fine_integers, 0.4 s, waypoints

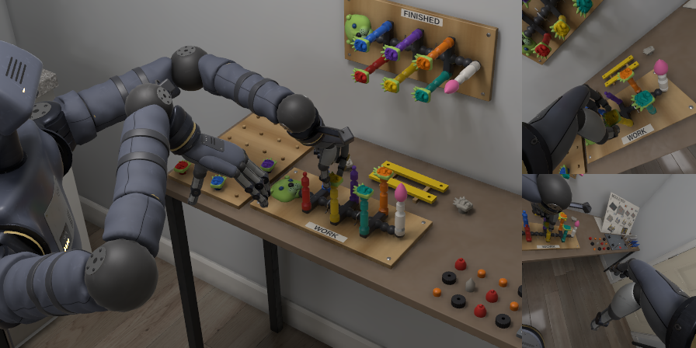R 433 -88 324, 0 0 -100, 100 0 0, 96, tips 15 -12 123, 21 106 124, 4 106 125, -13 107 122, -28 104 102. L 644 194 136, -3 -5 -100, -65 -76 5, 20, tips 15 -23 124, 15 -70 125, 7 -45 63, -10 -43 56, -22 -41 51. Base. Camera 485 -1261 1205, 1 81 -58, 100 -5 -7
43299,-8813,32411,-22215,-22205,5,9600,1493,-1204,12306,2112,10565,12424,394,10633,12532,-1255,10668,12163,-2815,10436,10223,64360,19435,13619,28956,-10734,-132,1992,1516,-2251,12441,1487,-7016,12520,682,-4471,6267,-983,-4283,5582,-2170,-4142,5104,0,0,0

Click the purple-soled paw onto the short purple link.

43252,-8822,32435,-22217,-22208,-2,9600,1492,-1200,12307,2113,10562,12425,393,10631,12533,-1256,10666,12164,-2815,10434,10224,63805,20280,15264,28639,-11556,-144,2816,1517,-1672,12442,1488,-7667,12515,582,-4374,7330,-978,-4039,6344,-2131,-3974,5682,0,0,-2
